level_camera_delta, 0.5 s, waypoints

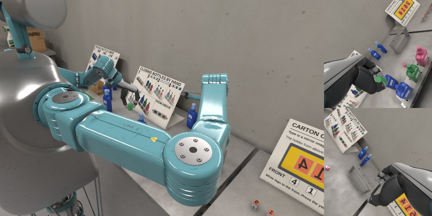R 192 401 592, 0 100 1, 49 -1 87, 48, tips 15 16 125, 22 78 126, 4 78 125. L -130 459 817, 0 100 0, -90 0 -43, 17, tips 15 -29 125, 22 -61 126, 4 -62 126. Base. Camera 708, 2 50 87, 100 -5 0

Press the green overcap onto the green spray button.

R500500500500500500499t500500500i500500500m500500500 L558532420500500500485t501488497i499507498m500503498 B500500500
